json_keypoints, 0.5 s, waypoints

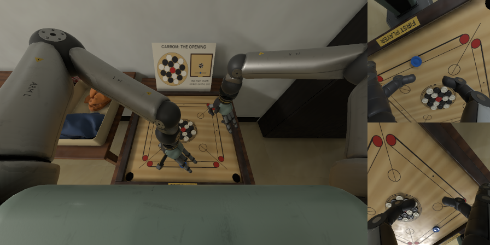R 505 -185 129, -1 0 -100, -72 -70 0, 50, tips 0 -34 130, 23 101 131, 0 33 132, -23 98 133. L 307 48 111, 1 0 -100, 51 86 0, 50, tips 0 35 130, 23 -101 130, 0 -32 132, -23 -102 129. Base. Head 0 57. Camera 125 -1 681, 54 0 -84, 0 -100 0
{"right": {"points": [506.1, -185.2, 248.6, 530.2, -160.7, 128.5, 480.5, -209.3, 128.7], "thumb": [0.0, -34.3, 130.1], "index": [23.0, 100.5, 131.1], "middle": [0.0, 32.9, 132.0], "ring": [-23.0, 97.7, 133.4]}, "left": {"points": [306.5, 48.1, 231.1, 325.2, 77.5, 111.1, 289.6, 17.8, 111.1], "thumb": [0.0, 34.8, 130.2], "index": [23.0, -101.3, 130.1], "middle": [0.0, -32.5, 132.2], "ring": [-23.0, -102.4, 129.4]}, "base": [0.0, 0.0, 0.000], "head": [0.000, 0.995]}

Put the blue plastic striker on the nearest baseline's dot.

{"right": {"points": [506.4, -185.9, 249.7, 530.9, -161.1, 129.6, 480.5, -210.3, 129.7], "thumb": [0.0, -34.4, 130.1], "index": [23.0, 103.5, 128.1], "middle": [0.0, 33.3, 132.0], "ring": [-23.0, 102.4, 128.7]}, "left": {"points": [310.9, 57.6, 251.1, 329.2, 87.6, 131.2, 293.6, 27.7, 131.0], "thumb": [0.0, 34.9, 130.1], "index": [23.0, -102.4, 129.0], "middle": [0.0, -32.8, 132.2], "ring": [-23.0, -101.8, 129.9]}, "base": [-0.3, -0.1, 0.000]}
